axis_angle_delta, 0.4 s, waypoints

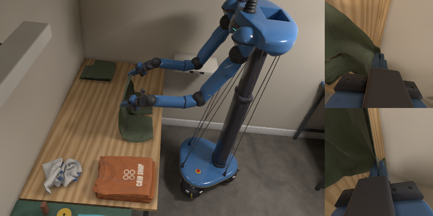R 734 -91 278, 83 -1 -56, 56 0 83, 7. L 735 257 278, 78 -35 -53, 56 0 83, 3. Base. Camera 553 1621 1479, -4 -75 -66, -99 -3 10

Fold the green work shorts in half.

right position: 0.5 -0.1 -0.6; rotation: 0.33 0.94 0.00 1.2; gripper: 0.5
left position: 0.4 0.2 -0.5; rotation: 0.37 0.82 0.43 1.0; gripper: 0.5
base: 0.0 0.0 0.0
